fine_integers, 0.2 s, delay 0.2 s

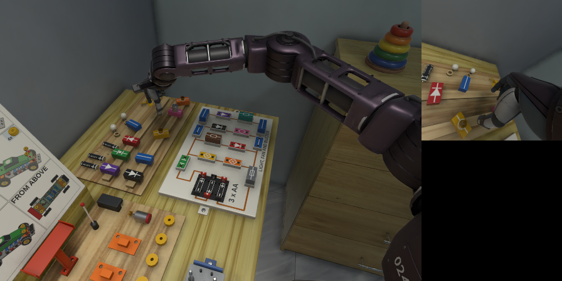R 572 -498 108, 0 0 -100, 58 -81 0, 36, tips 12 6 104, 12 74 106, 5 36 62, -8 34 55, -18 33 50. Base. Camera 387 110 568, 2 -72 -70, -100 -4 2
57167,-49756,10765,-29917,-9568,55,3637,1220,612,10409,1217,7374,10555,505,3645,6235,-841,3399,5539,-1822,3273,5033,0,0,0

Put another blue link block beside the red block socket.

57217,-49771,10720,-29917,-9569,63,3674,1234,588,10407,1222,7354,10556,551,3621,6159,-848,3426,5492,-1802,3274,5043,447,-6544,848
